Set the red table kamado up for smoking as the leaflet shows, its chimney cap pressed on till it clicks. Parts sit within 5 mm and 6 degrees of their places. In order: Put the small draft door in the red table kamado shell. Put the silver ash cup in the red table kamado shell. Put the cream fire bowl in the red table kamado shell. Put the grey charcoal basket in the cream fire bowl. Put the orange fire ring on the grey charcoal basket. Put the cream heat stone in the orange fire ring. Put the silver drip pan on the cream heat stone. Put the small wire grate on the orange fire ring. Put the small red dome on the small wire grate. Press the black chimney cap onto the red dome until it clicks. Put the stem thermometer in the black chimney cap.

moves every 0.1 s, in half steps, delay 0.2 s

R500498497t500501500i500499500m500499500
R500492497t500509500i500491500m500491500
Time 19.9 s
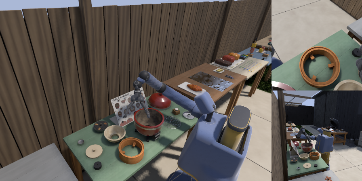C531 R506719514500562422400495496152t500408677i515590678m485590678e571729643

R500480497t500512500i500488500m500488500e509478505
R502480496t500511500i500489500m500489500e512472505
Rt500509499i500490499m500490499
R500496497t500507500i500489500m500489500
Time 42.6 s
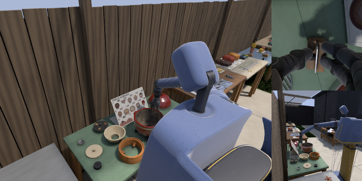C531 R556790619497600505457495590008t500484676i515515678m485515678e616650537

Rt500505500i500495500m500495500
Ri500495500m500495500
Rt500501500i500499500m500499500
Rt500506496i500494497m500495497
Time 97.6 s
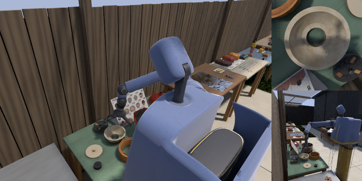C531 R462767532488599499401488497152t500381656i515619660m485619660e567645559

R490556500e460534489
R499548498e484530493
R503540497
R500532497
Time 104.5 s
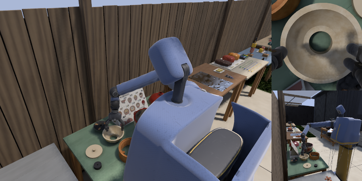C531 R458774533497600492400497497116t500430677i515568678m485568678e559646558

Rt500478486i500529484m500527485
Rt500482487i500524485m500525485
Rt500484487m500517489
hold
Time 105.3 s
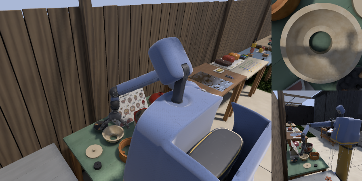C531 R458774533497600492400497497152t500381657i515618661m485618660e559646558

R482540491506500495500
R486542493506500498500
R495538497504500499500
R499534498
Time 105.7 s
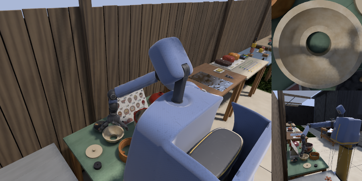C531 R455781532500600495400500497152t500381657i515618660m485618660e551651556

R500528497
R500520497e495510497
R500510497
hold
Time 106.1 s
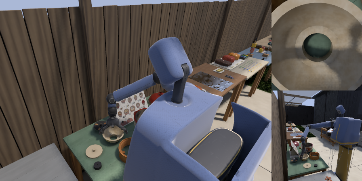C531 R455789532500600496400500498152t500381657i515618660m485618660e549654555

hold
Rt500505504i500496502m500495502
Rt500505505i500495503m500494503
Ri500495502m500494503
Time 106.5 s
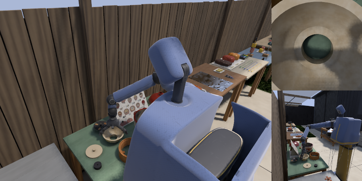C531 R455790532500600497400500497152t500382657i515617661m485617661e549654555

Rt500504504i500495503m500495504
Rt500506505i500496503m500498502
Rt500507505i500495503m500499500
Rt500506505i500494505m500502499
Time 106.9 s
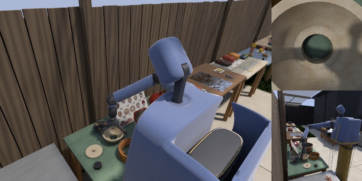C531 R455790532500600497400500497152t500388663i515611664m485612664e549654555

Rt500501501i500498501
Rt500507504i500493504m500495503
Rt500515507i500487506m500489506
Rt500521510i500482509m500485508
hold
Ri500482509m500487507
hold
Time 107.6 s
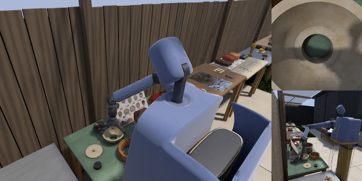C531 R455790532500600497400500497152t500393666i515608666m485610665e549654555

hold
R500494497
R500490497
R500488497
R499484498
R499480498
R500480497
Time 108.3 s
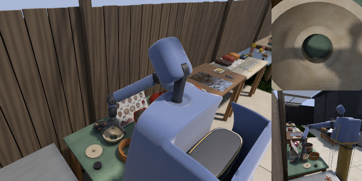C531 R455789532500600497400500497152t500393666i515607667m485609665e549654555

R500488497
hold
hold
Rt500508504i500491504m500495503
R499496496t500501500i500500501m500501500
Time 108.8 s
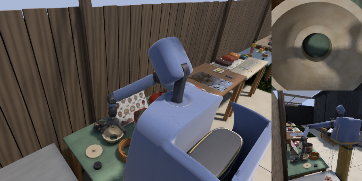C531 R455787532500600497400500498152t500395667i515607667m485609666e550653556

R500498497t500498499i500502499m500502499
R500500497t500497498i500503498m500503498
Rt500497497i500504497m500504497
R497500497t500494495i500507496m500506497
Rt500492493i500506496
R500500497t500492493
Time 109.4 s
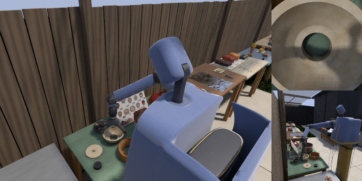C531 R455788532500600497400500497152t500391664i515611665m485612663e550653556

Rt500496497
hold
hold
hold
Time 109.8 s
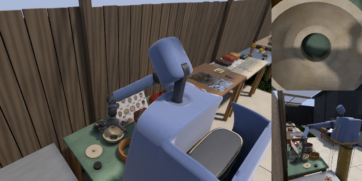C531 R455788532500600497400500497152t500383658i515616662m485616662e549654555

R500498497502500499500i500499501m500501499
R502500496502500496500t500504503i500496503m500498501
R502500496503500495500t500501501i500499501m500501499
R500500497503500495500t500505503i500496502m500497501
R500500497t500503503m500496501
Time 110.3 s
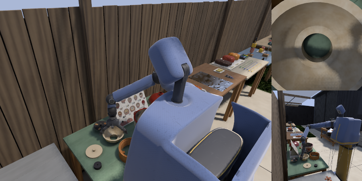C531 R455788532502600497400502497152t500385659i515614663m485616662e548654555

R500500497i500497502m500495502
R500500497i500496502m500495503
R500502497t500503503i500494504m500495504
R500502497t500504504i500494505m500500501
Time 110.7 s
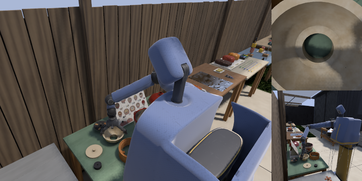C531 R455789532504600499400504497152t500388663i515611665m485611664e546654555

R500502497t500505504i500500501
R503504497t500503502i500498501m500496502
R500506497t500510505i500491504m500489506
R500506497t500517508i500483508m500483508
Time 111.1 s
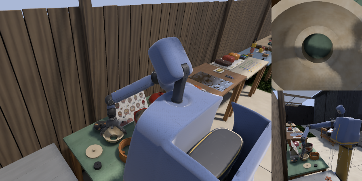C531 R455790532503600499400503497152t500390665i515610666m485612664e546654555

Rt500520510i500482509m500482509
Ri500484508m500484508
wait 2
R502502496
R502500496
R502498496
R502496496
R502494496
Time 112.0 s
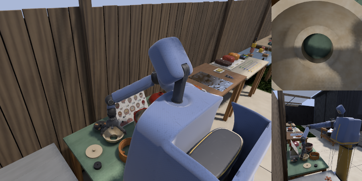C531 R455790532503600499400503497152t500392665i515606667m485608666e546655555

hold
R500492497
R500490497
hold
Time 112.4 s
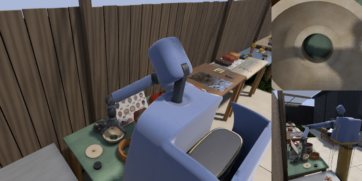C531 R455790532503600498400503497152t500392665i515606667m485608666e547654555

R499488498
R499486498
R499486498
R500486497
R500486497
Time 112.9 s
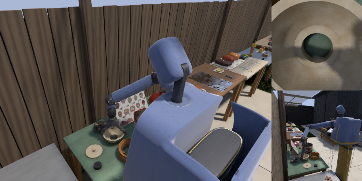C531 R455789532504600498400504497152t500391665i515606667m485607666e547654555

hold
hold
hold
Rt500509505i500494503m500494503
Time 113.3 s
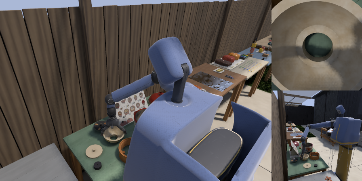C531 R455788532504600499400504497152t500392666i515605668m485606667e546653555

R500496497t500501500i500500501m500500501
R500498497t500498499i500502499m500502499
R500500497t500497498i500502498m500503499
Rt500496497i500503498m500503498
R503502497t500497497i500503498m500503498
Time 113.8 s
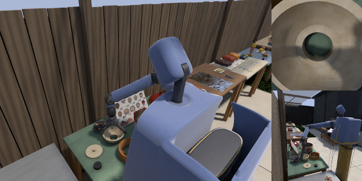C531 R455788532504600499400504497152t500390665i515608667m485609666e546654555

Ri500503498m500503498
Ri500501499m500501499
hold
Rt500498499i500502499
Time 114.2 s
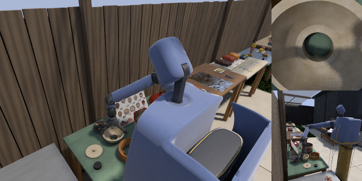C531 R455789532504600499400504497152t500387662i515610665m485612664e546654555

Rt500498498i500503498m500502499
R499498496500500503500i500503498
R501498494t500505504i500496503m500496503
Rt500504503
R500496497501500502500t500503504m500496503
Rt500503503i500494504m500502498
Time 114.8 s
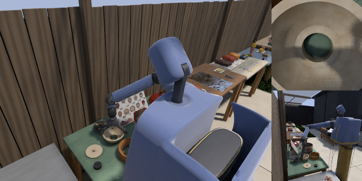C531 R455789532502600498400502497152t500387662i515611664m485611664e548654555

Rt500504504i500499501
Rt500508505
Rt500508505i500494503m500492505
Rt500515508i500486507m500485509
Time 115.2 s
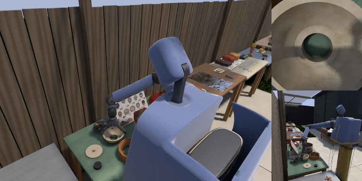C531 R455789532502600499400502497152t500390666i515609666m485612663e548654555

Rt500520509i500480509m500481510
Rt500520509m500484508
Rt500521510i500482509
hold
hold
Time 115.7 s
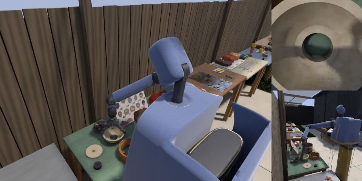C531 R455788532502600499400502497152t500393667i515606667m485608666e548654555

Rt500516508m500488506
Rt500514508i500484509m500491506
Rt500515509i500489507m500487509
Rt500510508i500484510m500483512
Rt500513508i500485509m500483511
Rt500515509m500483510
Rt500518510i500484509m500482510
Rt500521511i500480510m500478511
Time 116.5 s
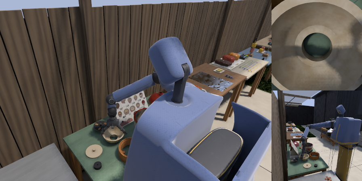C531 R455788532501600499400501497152t500391667i515607669m485608669e548654555

Rt500524513i500476512m500474513
Rt500514508i500487507m500486507
Rt500507504i500493504m500491505
Rt500498497i500503497m500501498
Rt500493493i500508493m500508493
Rt500491491i500508493m500509492
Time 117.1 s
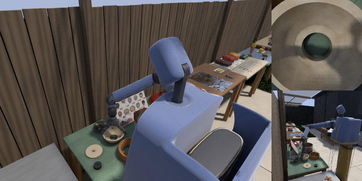C531 R455788532501600499400501497152t500391666i515609669m485610668e548654555

Rt500492492i500508493
hold
hold
hold
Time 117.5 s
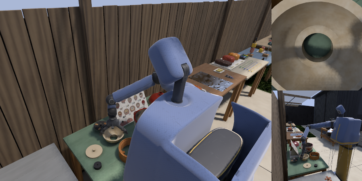C531 R455789532502600499400502497152t500382658i515616661m485617661e548654555

R500504497e494498499
R500508497e496506498
R499510498e502508499
R499508498500500503500
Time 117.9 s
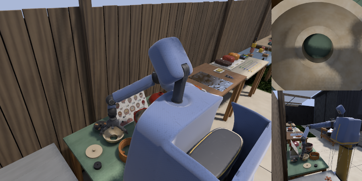C531 R455790531502600499400502497152t500381657i515617661m485617661e548654555

R500504497
R500500497500500500500
R500498497
Rt500504504i500495503m500495503
